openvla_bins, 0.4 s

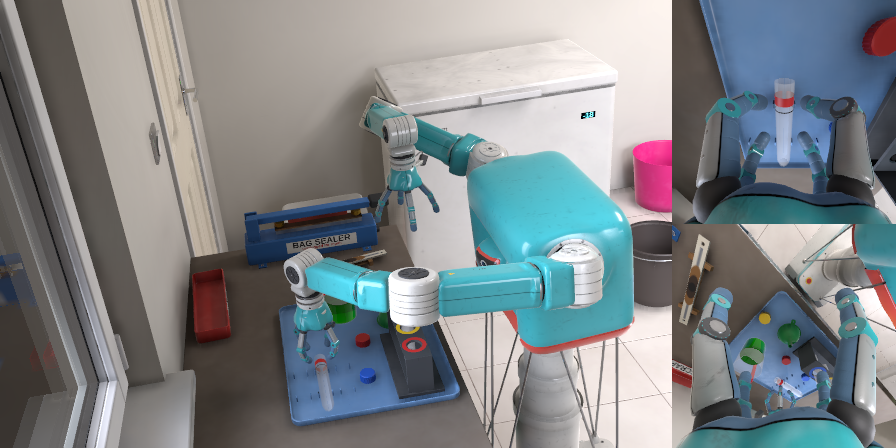R 172 -26 1932, 11 88 47, 14 45 -88, 126, tips 0 -73 123, 72 0 123, 0 72 123, -72 0 123. L -39 280 1772, 12 88 46, 60 -43 67, 52, tips 0 32 123, 32 0 123, 0 -33 123, -32 0 123. Base. Camera 1134, -11 -88 -47

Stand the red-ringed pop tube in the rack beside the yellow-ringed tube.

128 128 128 128 128 128 255 128 128 128 128 128 128 128 128 128 128 128 128 132 153 139 128 129 128 104 128 128 128 128 128 128 128 128 128 128 128 128 128 128 128
